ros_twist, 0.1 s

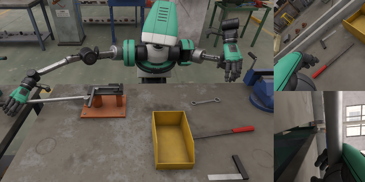R 637 -801 45, 48 -60 -64, 88 39 29, 21, tips 16 29 124, 21 65 125, 4 65 125, -12 65 122, -27 68 109. L 566 262 242, 1 0 -100, -100 -1 -1, 96, tips 15 12 123, 21 -106 124, 4 -106 125, -13 -107 122, -28 -104 102. Camera 1270 -163 707, -77 1 -64, 1 100 0

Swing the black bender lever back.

right_twist: {linear: {x: 0.000, y: 0.000, z: 0.000}, angular: {x: 0.00, y: 0.00, z: 0.00}}
right_gripper: {position: 0.007}
right_thumb: {thumb_x: 0.000, thumb_y: 0.000, thumb_z: 0.000}
right_index: {index_x: 0.000, index_y: 0.000, index_z: 0.000}
right_middle: {middle_x: 0.000, middle_y: 0.000, middle_z: 0.000}
right_ring: {ring_x: 0.000, ring_y: 0.000, ring_z: 0.000}
right_little: {little_x: 0.000, little_y: 0.000, little_z: 0.000}
left_twist: {linear: {x: 0.000, y: 0.000, z: 0.000}, angular: {x: 0.00, y: 0.00, z: 0.00}}
left_gripper: {position: 0.096}
left_thumb: {thumb_x: 0.000, thumb_y: 0.000, thumb_z: 0.000}
left_index: {index_x: 0.000, index_y: 0.000, index_z: 0.000}
left_middle: {middle_x: 0.000, middle_y: 0.000, middle_z: 0.000}
left_ring: {ring_x: 0.000, ring_y: 0.000, ring_z: 0.000}
left_little: {little_x: 0.000, little_y: 0.000, little_z: 0.000}
